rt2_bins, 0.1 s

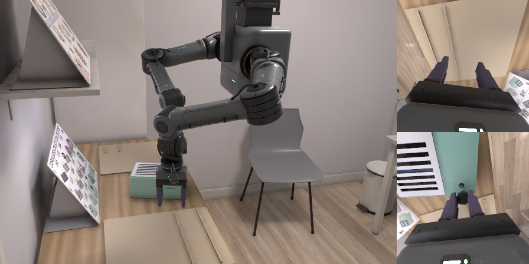R 327 82 961, 0 0 -100, -99 15 0, 26. L 393 379 992, 0 0 -100, 96 -28 0, 65. Base. Camera 582 1425 1653, -24 -90 -36, -97 24 2

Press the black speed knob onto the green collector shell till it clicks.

0 128 128 125 128 128 128 255 128 128 128 128 128 128 77 128 128 128
